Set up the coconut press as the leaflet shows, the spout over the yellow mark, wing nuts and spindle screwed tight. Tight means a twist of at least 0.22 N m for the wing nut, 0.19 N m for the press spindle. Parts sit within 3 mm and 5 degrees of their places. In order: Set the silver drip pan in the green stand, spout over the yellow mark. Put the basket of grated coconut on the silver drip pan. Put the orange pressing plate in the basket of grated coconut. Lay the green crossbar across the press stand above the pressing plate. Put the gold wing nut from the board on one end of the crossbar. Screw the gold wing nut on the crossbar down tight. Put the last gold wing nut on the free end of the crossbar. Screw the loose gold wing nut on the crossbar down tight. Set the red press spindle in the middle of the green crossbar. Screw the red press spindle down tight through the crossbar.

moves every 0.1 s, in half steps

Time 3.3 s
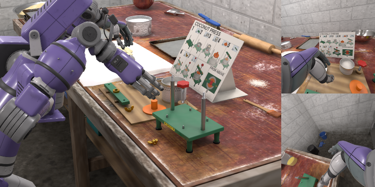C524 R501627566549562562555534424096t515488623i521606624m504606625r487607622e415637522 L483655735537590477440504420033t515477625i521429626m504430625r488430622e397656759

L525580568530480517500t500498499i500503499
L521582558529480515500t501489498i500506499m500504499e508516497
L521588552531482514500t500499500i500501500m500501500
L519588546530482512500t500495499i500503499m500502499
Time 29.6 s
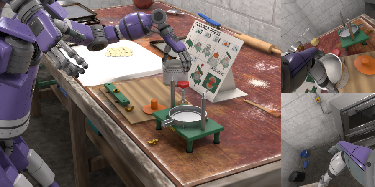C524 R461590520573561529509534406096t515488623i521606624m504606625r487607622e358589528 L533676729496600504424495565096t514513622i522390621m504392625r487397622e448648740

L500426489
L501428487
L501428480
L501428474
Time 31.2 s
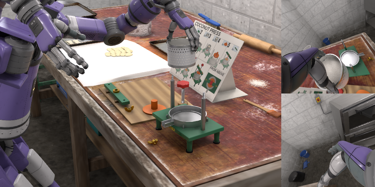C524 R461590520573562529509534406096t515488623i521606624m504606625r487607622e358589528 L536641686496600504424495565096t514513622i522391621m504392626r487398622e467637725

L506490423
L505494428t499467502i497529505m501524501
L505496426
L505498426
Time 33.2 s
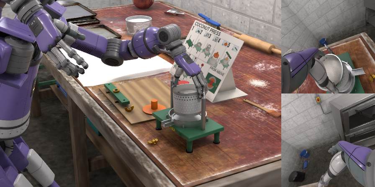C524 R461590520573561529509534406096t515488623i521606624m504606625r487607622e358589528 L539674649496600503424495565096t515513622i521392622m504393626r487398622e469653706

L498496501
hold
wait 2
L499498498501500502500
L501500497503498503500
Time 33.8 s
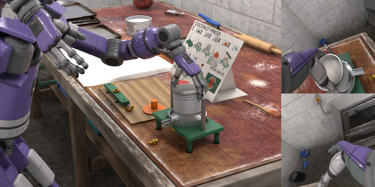C524 R461590520573561529509534406096t515488623i521606624m504606625r487607622e358589528 L539674649496600504425495565096t515513622i521392622m504393626r487398622e469653706

L501506497508500505500
L501512497508500505500
L501518497506500504500
L499524498
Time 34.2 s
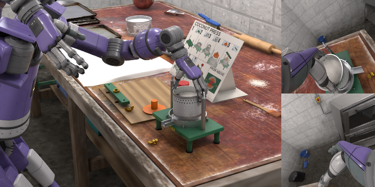C524 R461590519573561529509534406096t515488623i521606624m504606625r487607622e358589528 L539677649492599508425489565096t515513622i521392622m504393626r487398622e470652703

L500526500
L500522500
L500514500
L500512500t498474503i498521504m501518501r501504501
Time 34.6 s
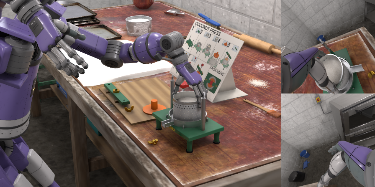C524 R461590520573561529509534406096t515488623i521606624m504606625r487607622e358589528 L539682649492599509425488565096t515513622i521392622m504393626r487398622e469654703

Lt499491502i499507502m501506501r500501500
Lt500501500i500499500m500499500r500499500
Li500499499m500499499r500499500
L498504501t500501500i500499499m500498499r500498500
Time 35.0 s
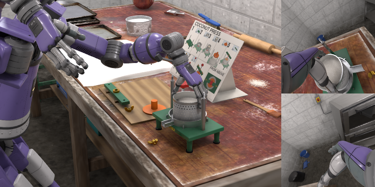C524 R461590519573561529509534406096t515488623i521606624m504606625r487607622e358589528 L539683649492599509425488565096t515517621i522390621m504391625r487397622e469654703

Li500498498m500498498r500497500e499498509
Lt500502499i500494496m500495496r500493497
Lt500510494i499485490m500490493r501490495
Lt500510493i499488492m500492495r501490494
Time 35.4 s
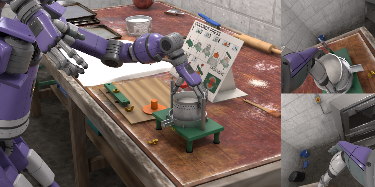C524 R461590520573561529509534406096t515488623i521606624m504606625r487607622e358589528 L539683649492599509425488565096t515521620i521383616m504385621r487389619e469654704

Lt499505496i500494497r500492495
Lt500500499i500501501m500500499
Lt500498501i500503503
Li500504503
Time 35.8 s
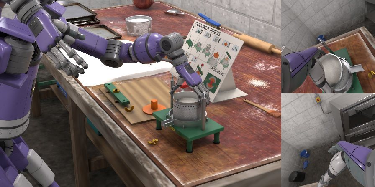C524 R461590520573561529509534406096t515488623i521606624m504606625r487607622e358589528 L539683649492599509425488565096t515525616i521378613m504382618r487382614e469654704

Li500504503
hold
L500498500i500502502
L500492500i500501501
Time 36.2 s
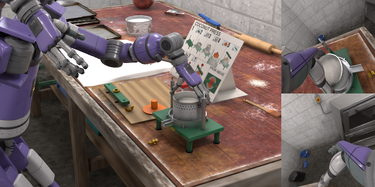C524 R461590520573561529509534406096t515488623i521606624m504606625r487607622e358589528 L539683649492599509425488565096t515524616i521381616m504382618r487381614e469654704

L500484500
L500468500
L502452499
L503434497
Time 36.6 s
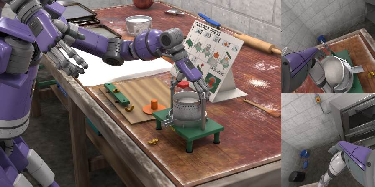C524 R461590520573561529509534406096t515488623i521606624m504606625r487607622e358589528 L539677649492599509425488565096t515524616i521382617m504382618r487381614e471651704

L502430495
L503440497
L502460499
L500480500
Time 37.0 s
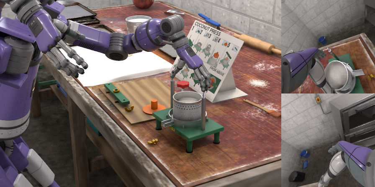C524 R461590519573561529509534406096t515488623i521606624m504606625r487607622e358589528 L540665648492599509425488565096t515524616i521382617m504382618r487381614e474646703

L500492500
hold
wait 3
Lt500498502i501503503m500502502r500509503
Lt501494504i502507505m501506504r500543502
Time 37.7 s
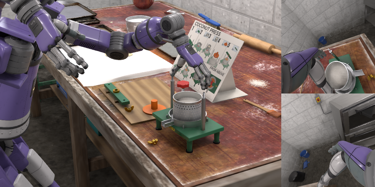C524 R461590520573561529509534406096t515488623i521606624m504606625r487607622e358589528 L540664648492599509425488565096t515524617i521383618m504382618r487384615e474645702

Lt503490505i502511506m502509506r501571477
Lt501490505i502509505m502509506r502561456
Lm501506504r501531457
Lt498497501
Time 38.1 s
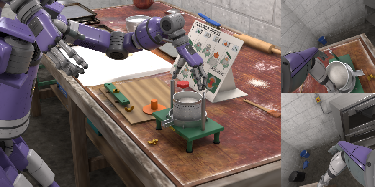C524 R461590520573561529509534406096t515488623i521606624m504606625r487607622e358589528 L540664648492599509425488565096t516513623i524393624m506392625r489458577e474645702

hold
Lr500500494
hold
Lr500500497
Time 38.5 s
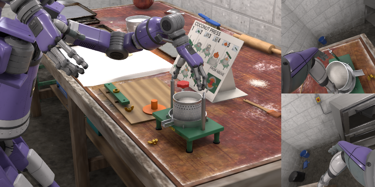C524 R461590520573561529509534406096t515488623i521606624m504606625r487607622e358589528 L540664648492599509425488565096t515512623i524394624m506393626r490460567e474645702

hold
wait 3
L493500505500502500500t500488502i500509502m500506500
L481500511499504498500t500483502i500515502m500512500
R500500500 L464502524499508496500t500484501i500514500
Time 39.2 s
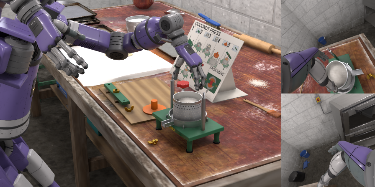C524 R461590519573561529509534406096t515488623i521606624m504606625r487607622e358589528 L538664649493599509425489566086t515502624i524403626m506400626r490460566e474646704

L451502535500512494500t500488500i500509499m500511499
L439504548499516492500t500488500i500509500m500511500
L429506556499518492500t500493500i500512500m500512500
L424508566498520490500t500494500i500511500m500512500
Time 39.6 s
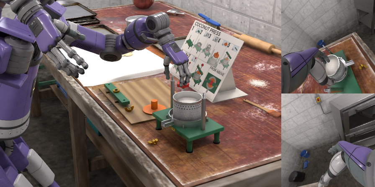C524 R461590519573561529509534406096t515488623i521606624m504606625r487607622e358589528 L526665658500600509432494573056t515487625i524417626m506414625r490460566e465652717

L425508568500520489500i500504500m500505500
L426512572501522491500t500497500i500502500m500505500
L427514574501522491500t500499500i500502500m500501500
L430518577501522491500t501490499i499507499m500506499r500500498
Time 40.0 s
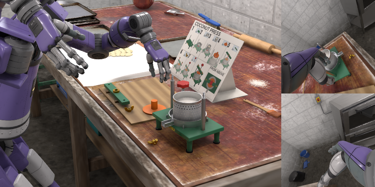C524 R461590519573561529509534406096t515488623i521606624m504606625r487607622e358589528 L511667673509599508444498583047t515484624i524423625m506422625r490460566e449655734

L431522579503522490500t500498500i500502500m500502500r501500500
L439530578503520490500t500501500i500498500
L446538579503520490500r500500501
L463548573503520490500
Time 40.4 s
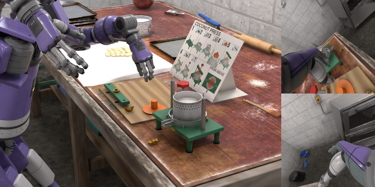C524 R461590519573561529509534406096t515488623i521606624m504606625r487607622e358589528 L499673689518598508456501590043t515482624i524424625m506424625r491460566e427650750

L481556564505522490500
L506566551505520490500
L526568537505518490500
L540564522505516490500
